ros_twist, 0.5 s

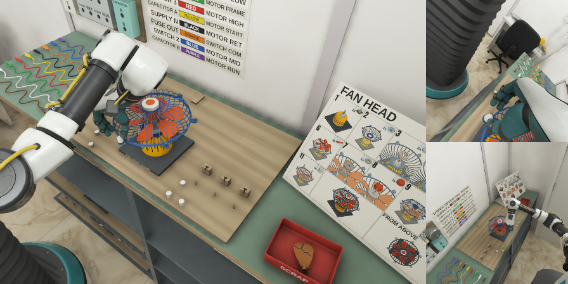R 374 -435 171, 0 0 -100, -8 100 0, 22, tips 15 28 124, 24 65 126, 6 65 125, -10 40 66, -22 39 59. Base. Camera -34 -890 731, 62 29 -72, 44 -90 1

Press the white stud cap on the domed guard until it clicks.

twist: {linear: {x: 0.000, y: 0.023, z: -0.002}, angular: {x: 0.00, y: 0.00, z: 0.00}}
gripper: {position: 0.022}
thumb: {thumb_x: 0.000, thumb_y: 0.000, thumb_z: 0.000}
index: {index_x: 0.000, index_y: 0.000, index_z: 0.000}
middle: {middle_x: 0.000, middle_y: 0.000, middle_z: 0.000}
ring: {ring_x: 0.000, ring_y: 0.000, ring_z: 0.000}
little: {little_x: 0.000, little_y: 0.000, little_z: 0.000}
cmd_vel: {linear: {x: 0.000, y: 0.000}, angular: {z: 0.000}}
